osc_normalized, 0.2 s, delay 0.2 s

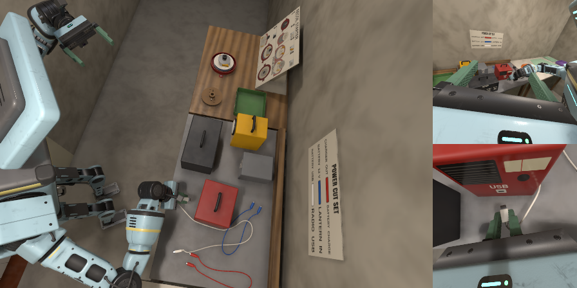R 502 -314 867, 52 -26 -82, -48 -88 -2, 17. L 404 184 1291, 40 -91 -8, -92 -40 -6, 110. Base. Camera 459 -467 1912, 26 30 -92, 90 -43 11

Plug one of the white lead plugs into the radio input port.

[0.045, -0.016, -0.045, 0.001, 0.000, -0.096, 1.00, 0.000, 0.000, 0.000, 0.000, 0.000, 0.000, -1.00, 0.000, 0.000, 0.000]
